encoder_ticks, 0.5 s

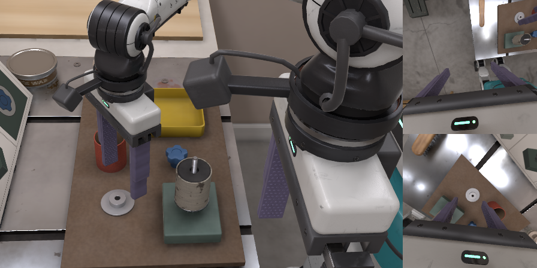R joints 98 17 -90 78 -84 94 -151, 512 -57 91, 1 1 -100, 54 -84 0, 74. L joints -13 138 43 102 140 -96 40, 357 259 304, 0 0 -100, 0 -100 0, 128. Torso joints 330. Base. Camera 478 494 685, -11 -73 -68, -99 9 7
3161,2241,1029,2940,1096,3112,328,74,1896,3620,2533,3210,3645,953,2498,128,330,0,0,2048

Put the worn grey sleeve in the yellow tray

3263,2248,1087,3072,1205,3186,475,74,1896,3620,2533,3211,3644,953,2499,128,330,0,0,2048
